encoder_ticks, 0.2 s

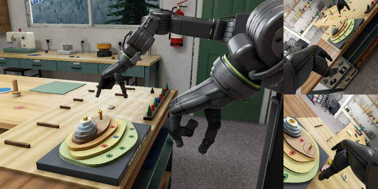R joints 100 28 -106 97 60 -76 94, 590 -92 135, 0 1 -100, 95 -31 0, 57, tips 13 -9 104, 13 86 105, 5 36 62, -8 34 56, -17 33 50. L joints 93 78 -87 100 105 -60 -24, 508 346 182, 0 0 -100, -73 68 0, 14, tips 12 -21 104, 13 -58 106, 6 -37 62, -8 -34 55, -18 -33 50. Torso joints 667. Base. Camera 663 649 366, -22 -93 -30, -97 23 1
3191,2365,838,3149,2732,1179,3116,57,13,-9,104,13,86,105,5,36,62,-8,34,56,-17,33,50,3102,2934,1056,3189,3248,1361,1780,14,12,-21,104,13,-58,106,6,-37,62,-8,-34,55,-18,-33,50,667,0,0,2048

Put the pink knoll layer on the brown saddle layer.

3198,2444,822,3192,2730,1287,3040,38,13,6,104,13,74,106,5,36,62,-8,34,56,-17,33,50,3102,2933,1055,3190,3247,1361,1781,14,12,-21,104,13,-58,106,5,-36,61,-8,-34,55,-18,-33,50,668,0,0,2048
